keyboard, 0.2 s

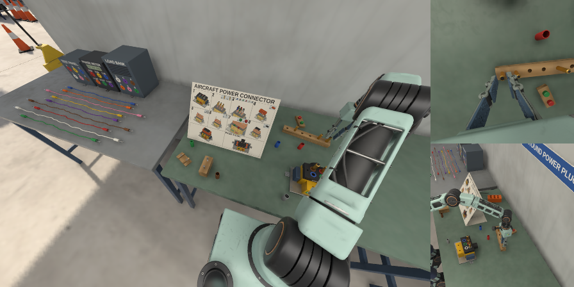R 611 578 472, -1 100 0, -94 -1 33, 26. Base. Camera 656, 0 81 59, 100 0 0

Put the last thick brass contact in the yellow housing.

> d1 f12
